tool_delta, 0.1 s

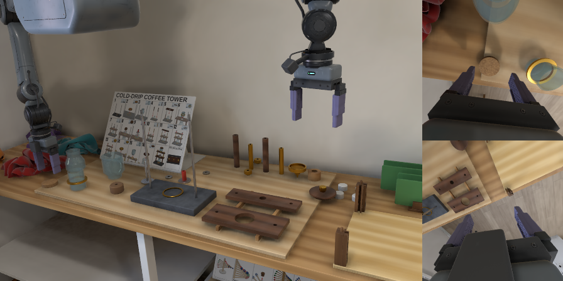R 227 264 881, 0 100 0, 72 0 -70, 94. L -634 530 1339, 0 100 0, 87 0 -49, 76. Base. Camera 611, -2 33 95, 100 7 0

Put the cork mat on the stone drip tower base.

R500500500 L497492509501500500500 B500500500
